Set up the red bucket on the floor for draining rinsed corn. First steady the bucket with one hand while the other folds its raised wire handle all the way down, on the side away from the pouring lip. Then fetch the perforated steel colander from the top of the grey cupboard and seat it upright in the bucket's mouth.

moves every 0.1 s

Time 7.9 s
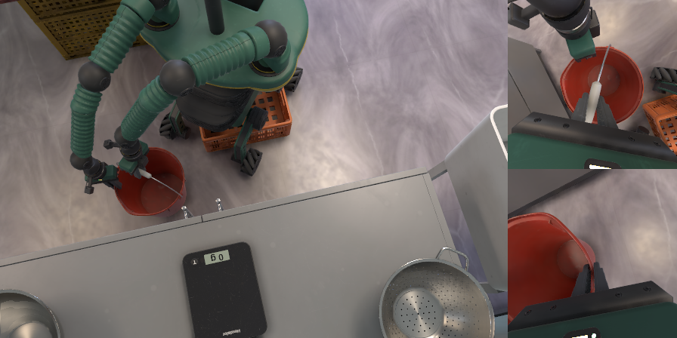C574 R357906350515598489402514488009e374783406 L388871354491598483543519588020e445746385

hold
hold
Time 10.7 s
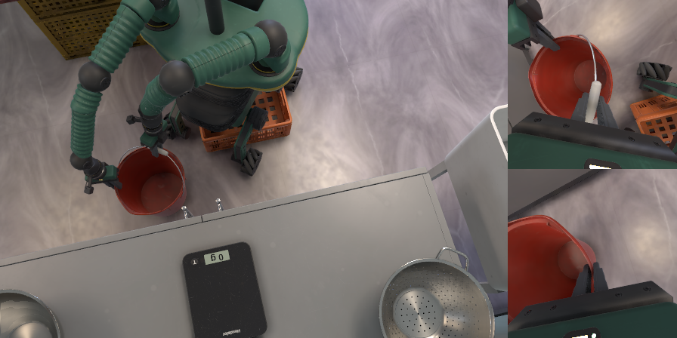C574 R357906350516598489402515490008e374784406 L400884379488597477542525587021e444749385

L509520512e500521492
L508518510e500520493
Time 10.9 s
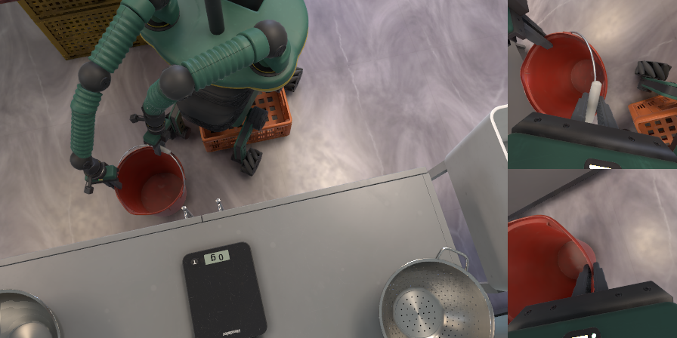C574 R357906350516598489402515490008e374784406 L402889382488597477542526587021e443753384

L507517508500500500500e498518497
L506516506500500500510e499517497
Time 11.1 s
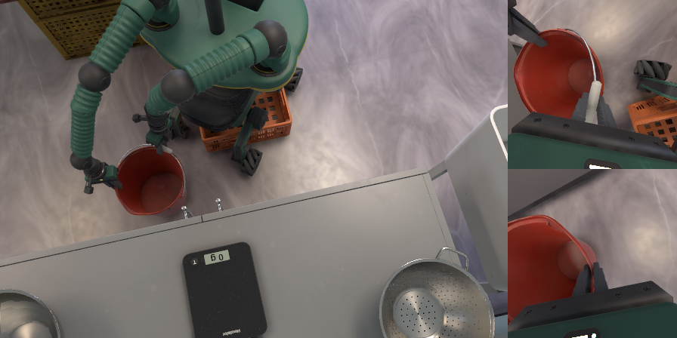C574 R357906350516598489402515490008e374784406 L402892384488597477542526587021e443757383

L505515503e501517495
L503514501501500499521e501515496
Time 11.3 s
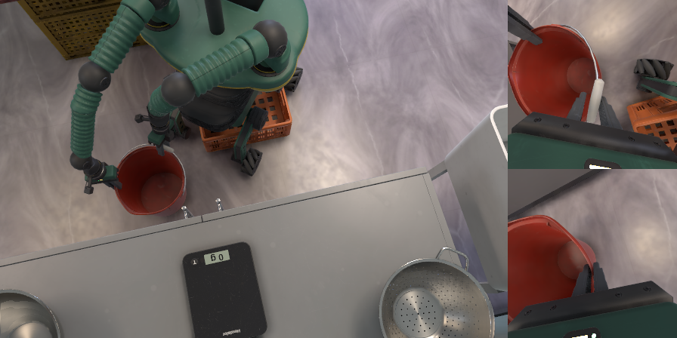C574 R357906350516598489402514489008e374784406 L403896384488597477542526587031e443760382

L500512499e499514499
L500511498500500500507e499512500
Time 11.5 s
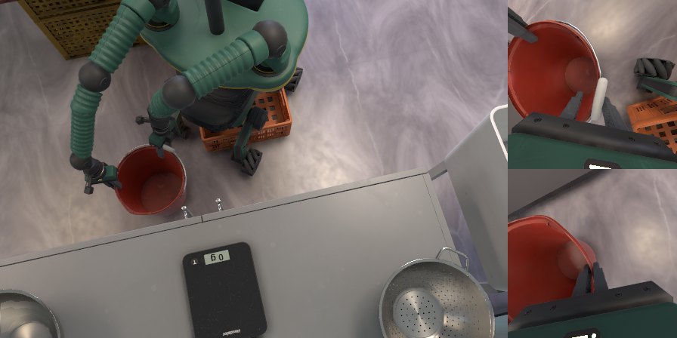C574 R357906350516598489402514489008e374784406 L404899384489597477542525587044e443763382

L499511496e499513500
L499512496500500500508
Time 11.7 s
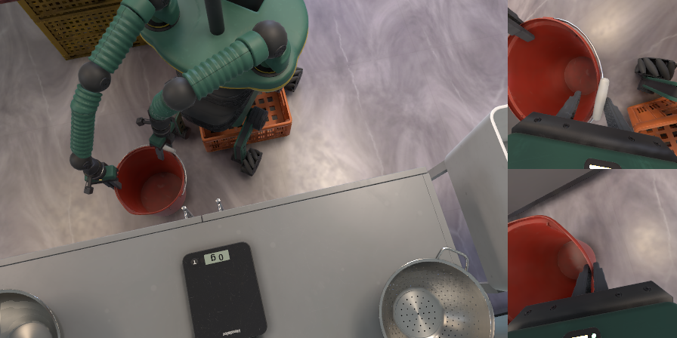C574 R357906350516598489402514489008e374784406 L403901384489597477542525587051e443766382

L499511495
L499510497499500500512
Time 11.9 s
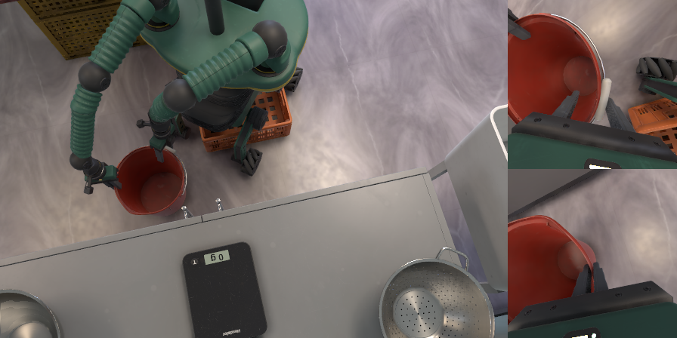C574 R357906350515598489402514489008e374784406 L403904383489597478542525587060e443768382

L499506497
L500503500e503509496
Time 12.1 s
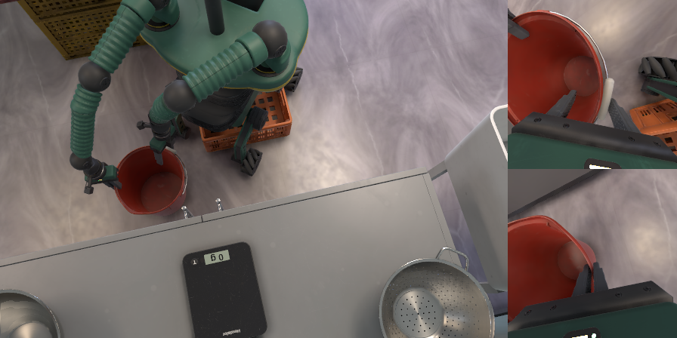C574 R357906350516598489402514488008e374784406 L403906382489597477542526587072e442770383

L500501500
hold
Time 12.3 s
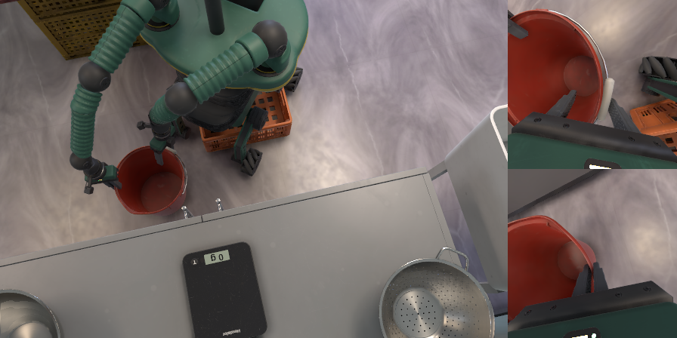C574 R357906350516598489402514488008e374784406 L403906382489597477542526587072e443771381

hold
hold
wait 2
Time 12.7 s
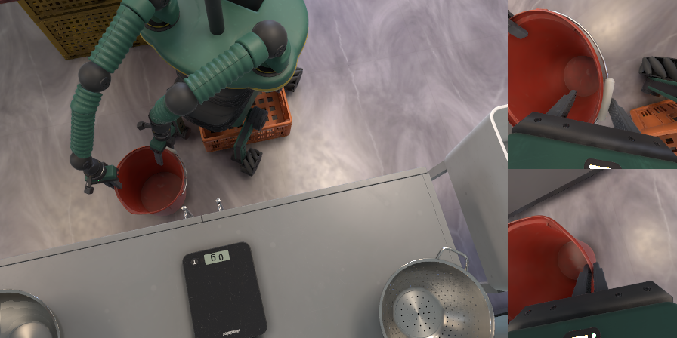C574 R357906350516598489402514488008e374784406 L403906382489597477542526587072e443771381

hold
hold
R500498501500499500532 L501494502
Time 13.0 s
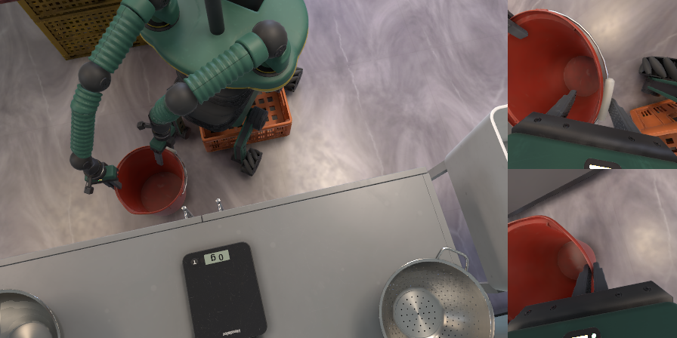C574 R357906350516598489402514488009e374784406 L403906382489597477542526587072e443771381

R500496501 L501487503
R499489501 L503477505
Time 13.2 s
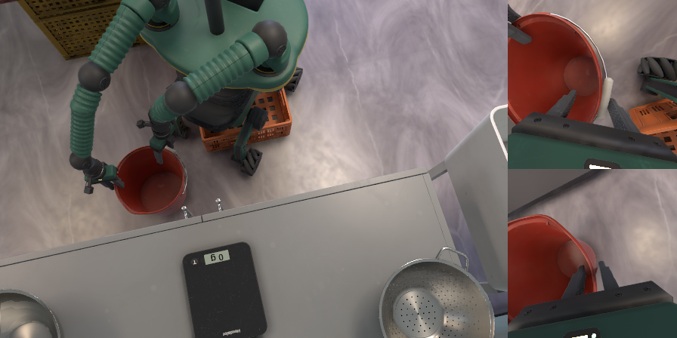C574 R357905350516598490402514487038e374784407 L403903383489597477542526587072e443769381

R498481501 L505469505500499500485
R496470502 L510461502500498501500
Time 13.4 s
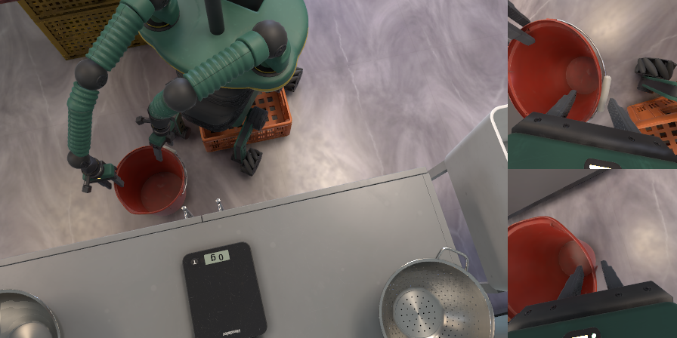C574 R356901351516598489402514487040e373780406 L404896384489597477542526587072e444764381

R495462503 L514457497500497501500
R496455504 L521455489499496501500
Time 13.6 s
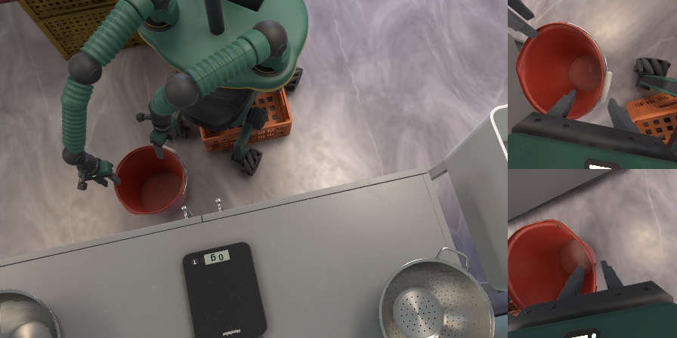C574 R355893351515598489402514487040e372772406 L407887383488596476539527588072e446755379

R497453503 L526455482498494501500e524459489
R499452502 L530455477498493502500
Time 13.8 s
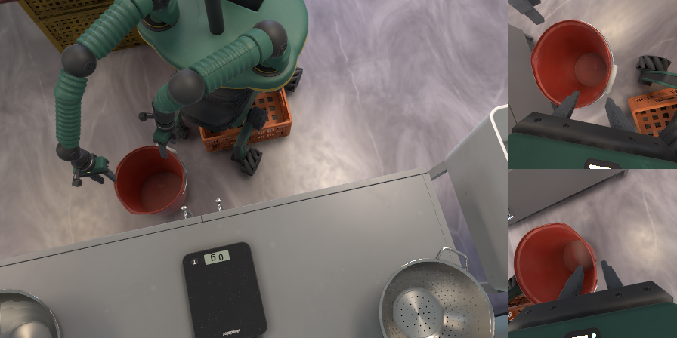C574 R354883352515598489402514487040e371762407 L413878379488596474535529589057e451746377

R500453501 L531456475498493502500
R501459501 L531455475497492501500
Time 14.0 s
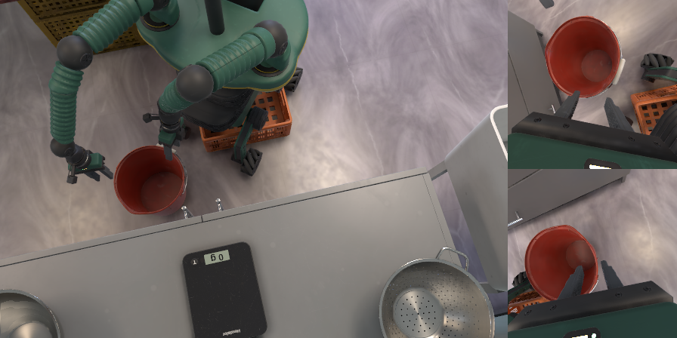C574 R354874352515598489402514487040e371754408 L419869374487595472530531590057e458737375

R501467501 L531455474497492501500
R501478501 L531455474497492501500
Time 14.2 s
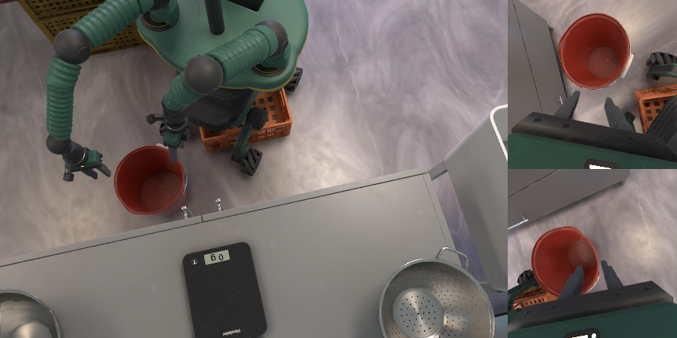C574 R354868352515598489402514487040e372748410 L425860368488594469525533591057e465728376

R500487500 L531455474497491502500
L531455474497491502500
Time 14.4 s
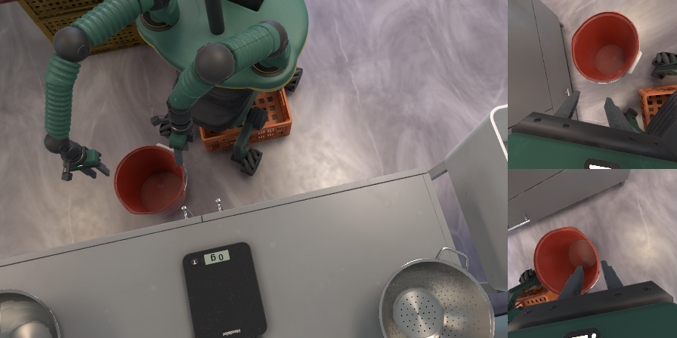C574 R354866352516598489402514487040e372746410 L431850363488593466518535592057e472719379

L531455474497491501500
L531456473497491501500
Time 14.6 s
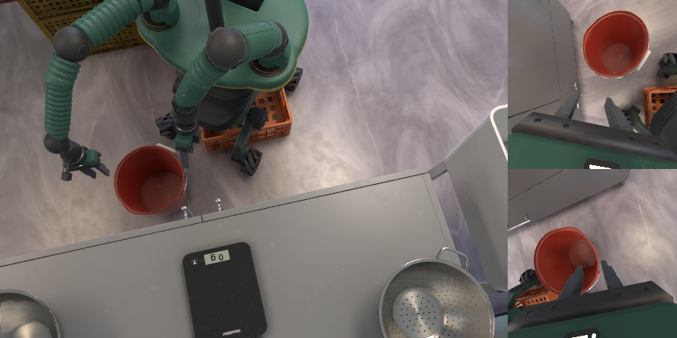C574 R354866352516598489402514487040e372746410 L438841357490593464512537592057e479710384

L530456472496491501500
L531457471496491501500
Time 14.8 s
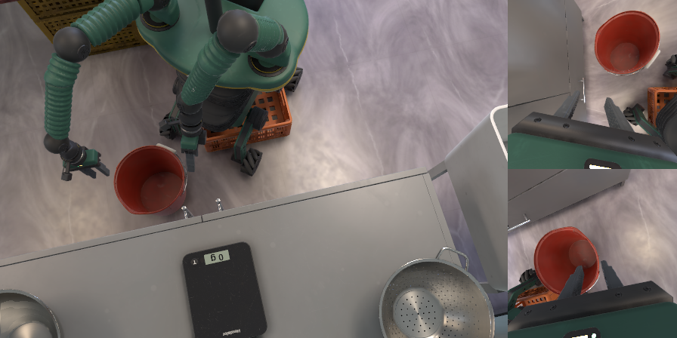C574 R354866352516598490402514487040e372746410 L444832351491591461506540591057e486704390

L531458471496491501500
L531459470496491501500
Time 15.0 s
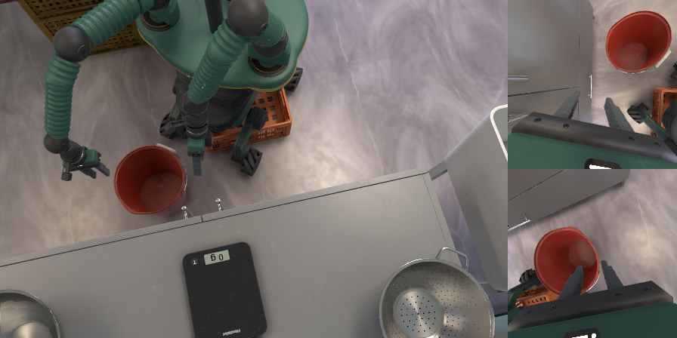C574 R354866352516598489402514487040e372747410 L450824345493590458500542591057e492699397

L529462472497491500500
L524470477497493500500
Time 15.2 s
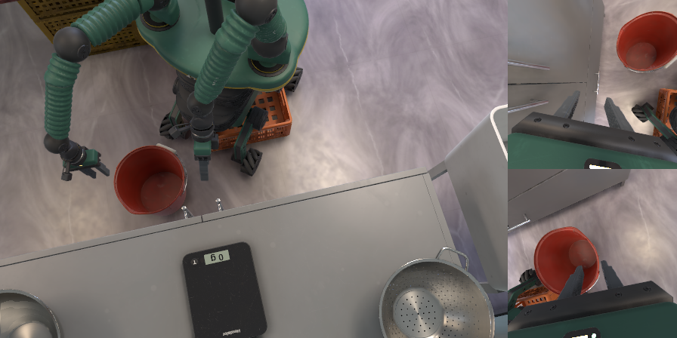C574 R354866352516598489402514487040e372747410 L456816339495589455494544589057e497696403

L517478483498495500500
L510487490498497500500
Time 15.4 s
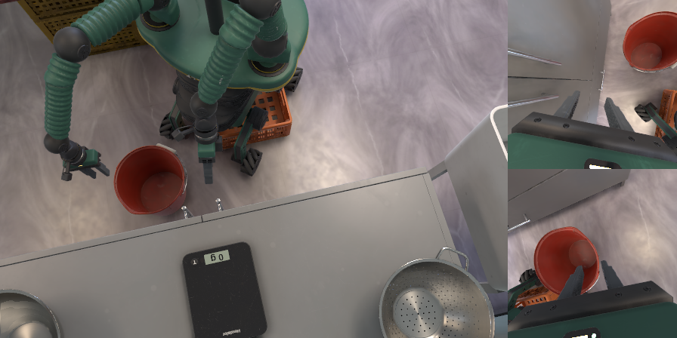C574 R354866352516598489402514487040e372747410 L459812336496589454491545589057e499695406

L505493496
hold
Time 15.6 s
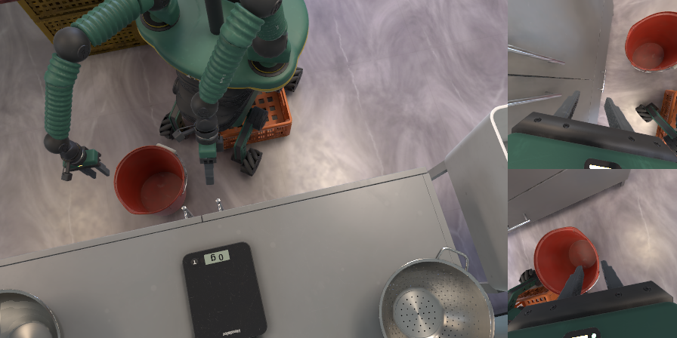C574 R354866352516598489402514487040e372747410 L460812336496588453491546588057e499694407

L501498500
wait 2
R500496500 L500497500
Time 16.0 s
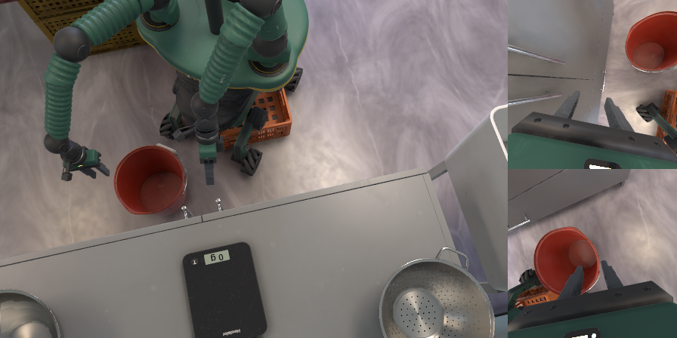C574 R354866352516598489402514487040e372746410 L460812335497588453491546588057e499694407

R500492500e502494499 L500492500e502495496
R500485500e501487499 L501485501e502487496
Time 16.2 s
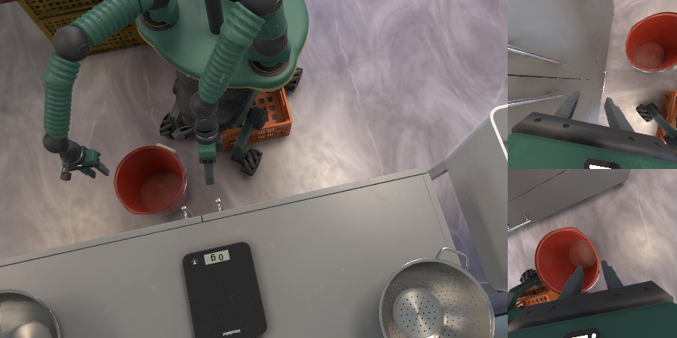C574 R354864352516598489402514487040e372745410 L459810335497588453491546588057e499694407

R501478500e501480499 L501479501e500480497
R501474501e500476500 L500474501e500478500
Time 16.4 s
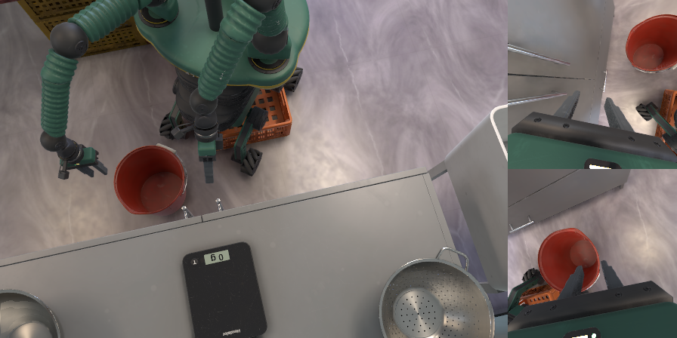C574 R354859352516598489402514487040e373741410 L460805335497588453491546588057e500689406

R500471501e501474501 L500470500e501477503
R500473500e500477500 L501473501e500478502
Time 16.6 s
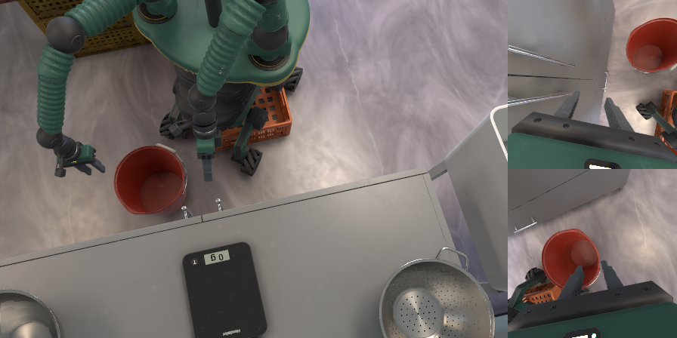C574 R354853352516598489402514487040e373736410 L460799335497588453491546588057e500684407

R501476500e500479500 L501477501e500479498
R501478500e500480500 L500478500e500479497
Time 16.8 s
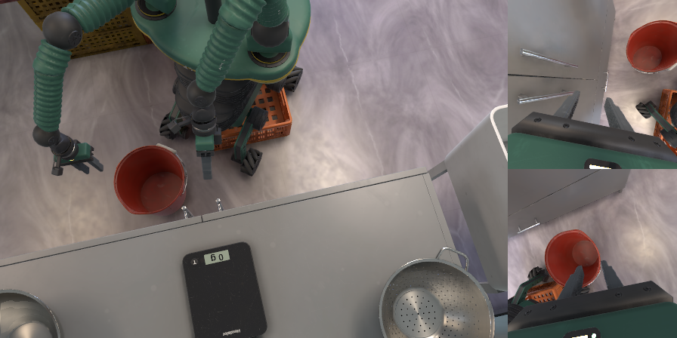C574 R354849352516598489402514487040e373731410 L460795336497588453491546588057e500680408

R500476501e500478500 L501476500e500479499
R500476501e500479500 L501476501e500479499
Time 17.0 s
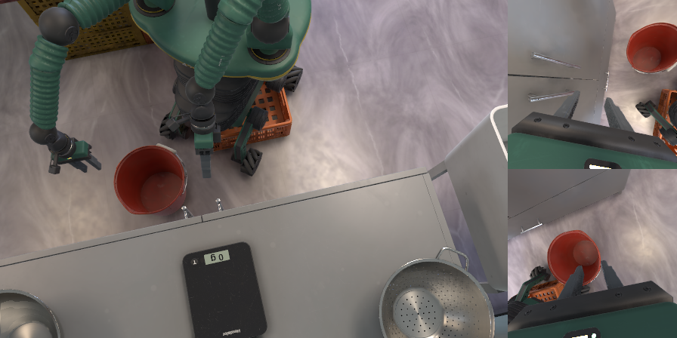C574 R354844352516598489402514487040e373726410 L460790335497588453491546588057e500675408

R500478501e500480499 L501478501e499479497
R501478500e500479499 L500478501e499479497
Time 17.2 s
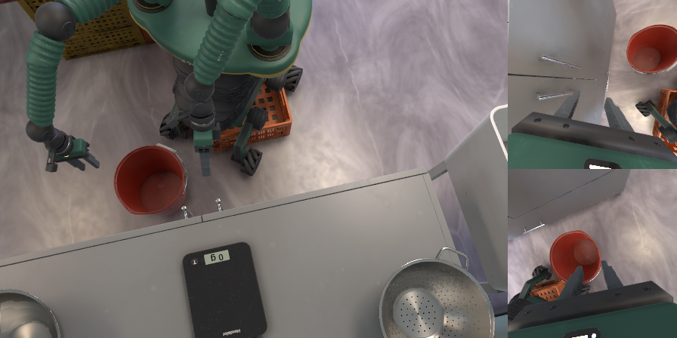C574 R354840352516598489402514487040e373722410 L460786335497588453491546588057e500671408

R501477500e500479500 L500477500e499479498
R501477500e500479500 L501477501e500479498
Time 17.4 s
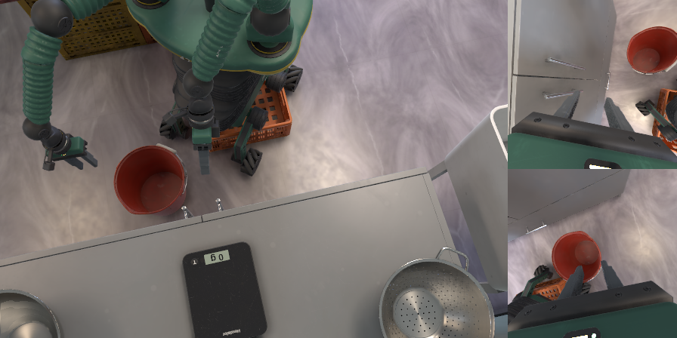C574 R354835352516598489402514487040e373717410 L460781335497588453491546588057e500666408

R500479501e500481499 L501480501e499480495
R500485500e499486498 L501485501e498482492
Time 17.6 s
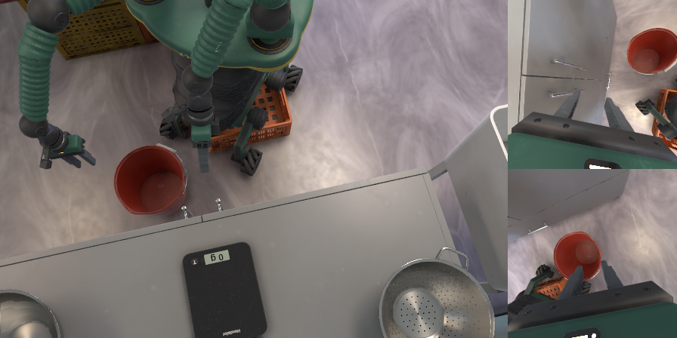C574 R354831352516598489402514487040e373713410 L460777336497588453491546588057e500661407

R500492500 L500492500
hold
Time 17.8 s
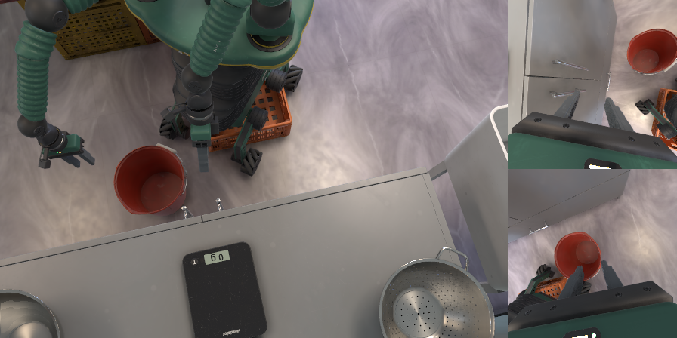C574 R354831352516598489402514487040e372711410 L460776335497588453491546588057e499659406

hold
L501498501500499500500
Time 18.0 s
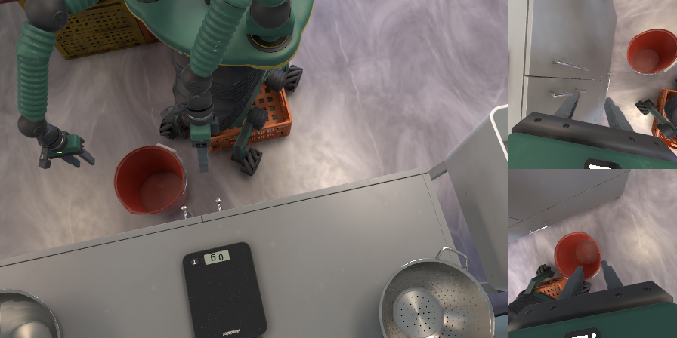C574 R354831352516598489402514487040e372711410 L460776335497588453491546588057e499659406

L501498501
hold
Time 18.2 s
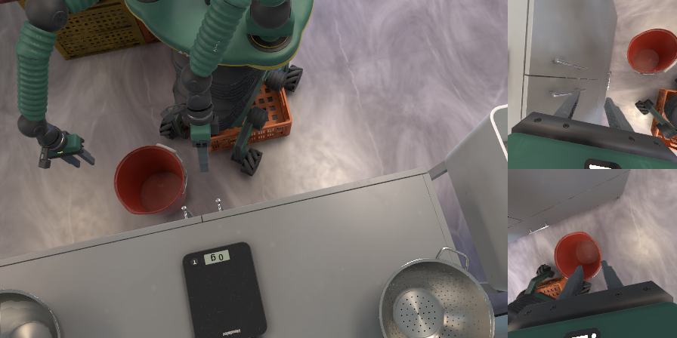C574 R354831352516598489402514487040e372711410 L460776336497589454490546588057e499659406

L502497499
L505493496499499500500
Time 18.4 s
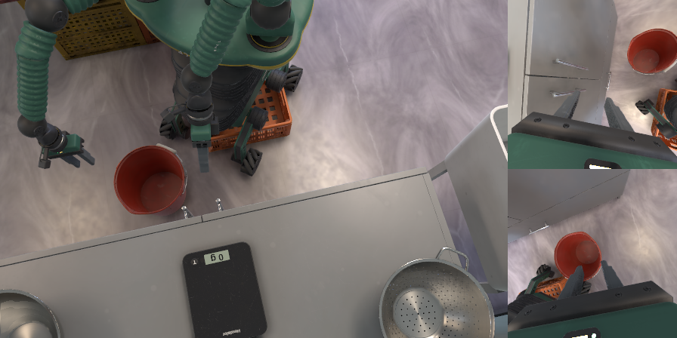C574 R354831352516598489402514487040e372711410 L460776335497588453490546588057e499659406

L510487491499498500500
L518479483498496500500
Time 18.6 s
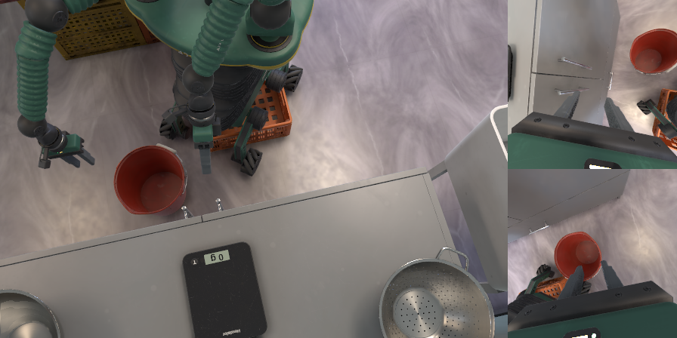C574 R354831352516598489402514487040e372711410 L462773333498588453488547588057e500658407

L525473476497494500500
L530469471496492500500
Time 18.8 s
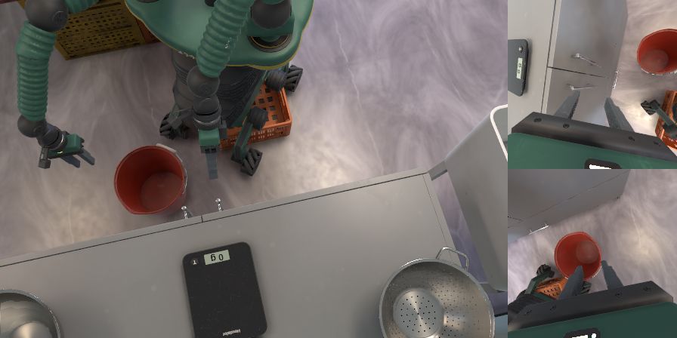C574 R354830352516598489402514487040e372711410 L466769328500587451485548586057e501658410

L533468469496491500500
L536469468496491500500
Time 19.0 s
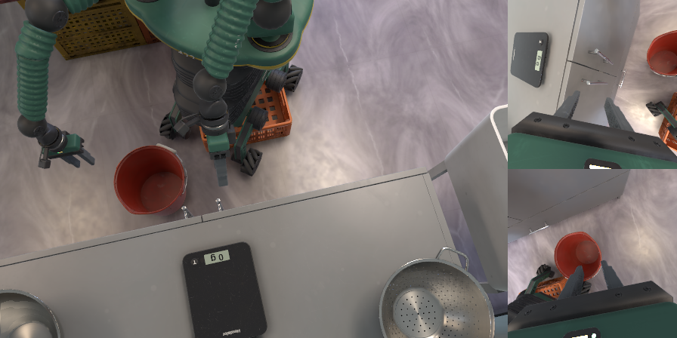C574 R354830352516598489402514487040e372711410 L475761320503586448478551583057e503657412

L537471467496492500500
L538472467496492499500
